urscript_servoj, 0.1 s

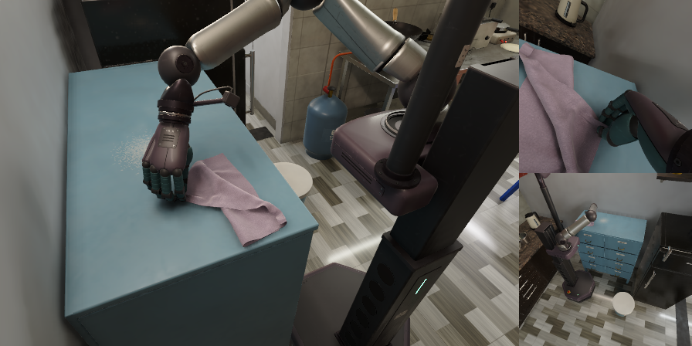R joints -38 62 66 82 -25 47 -58, 90 564 1135, 0 4 -100, -86 50 2, 6, tips 15 35 124, 21 56 126, 4 55 126, -12 57 122, -27 59 109. Torso joints 856. Camera -372 610 1575, 68 -32 -66, -41 -91 2
servoj([-0.6625, 1.0735, 1.1600, 1.4233, -0.4376, 0.8145, -1.0186])
rq_move(240)
set_thumb([0.015, 0.035, 0.124])
set_index([0.021, 0.056, 0.126])
set_middle([0.004, 0.055, 0.126])
set_ring([-0.012, 0.057, 0.122])
set_little([-0.027, 0.059, 0.109])
set_torso([0.856])

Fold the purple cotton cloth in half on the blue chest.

servoj([-0.6497, 1.0781, 1.1617, 1.4303, -0.4366, 0.8146, -1.0273])
rq_move(255)
set_thumb([0.015, 0.039, 0.124])
set_index([0.021, 0.050, 0.126])
set_middle([0.004, 0.049, 0.126])
set_ring([-0.012, 0.052, 0.122])
set_little([-0.027, 0.053, 0.109])
